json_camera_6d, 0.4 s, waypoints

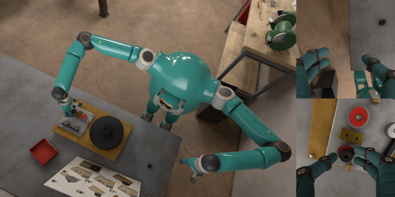R -471 74 1013, -14 42 90, -6 90 -43, 31, tips 0 -24 145, 12 24 147, -12 24 147. L 213 362 855, -15 44 89, -86 -50 10, 62, tips 0 40 146, 12 -39 146, -12 -39 147. Base. Camera 1103, 14 -43 -89
{"right": {"position": [-0.471, 0.074, 1.013], "rotation": [0.989, 0.111, 0.097, -0.058, 0.899, -0.434], "gripper": 0.031, "thumb": [0.000, -0.024, 0.145], "index": [0.012, 0.024, 0.147], "middle": [-0.012, 0.024, 0.147]}, "left": {"position": [0.213, 0.362, 0.855], "rotation": [-0.483, 0.750, -0.452, -0.862, -0.497, 0.096], "gripper": 0.062, "thumb": [0.000, 0.040, 0.146], "index": [0.012, -0.039, 0.146], "middle": [-0.012, -0.039, 0.147]}, "base": [0.000, 0.000, 0.000]}

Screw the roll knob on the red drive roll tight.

{"right": {"position": [-0.473, 0.075, 1.013], "rotation": [0.664, -0.630, 0.402, 0.735, 0.649, -0.197], "gripper": 0.031, "thumb": [0.000, -0.024, 0.145], "index": [0.012, 0.024, 0.146], "middle": [-0.012, 0.024, 0.147]}, "left": {"position": [0.213, 0.362, 0.856], "rotation": [-0.483, 0.750, -0.452, -0.862, -0.497, 0.096], "gripper": 0.062, "thumb": [0.000, 0.040, 0.146], "index": [0.012, -0.039, 0.147], "middle": [-0.012, -0.039, 0.147]}, "base": [0.000, 0.000, 0.000]}
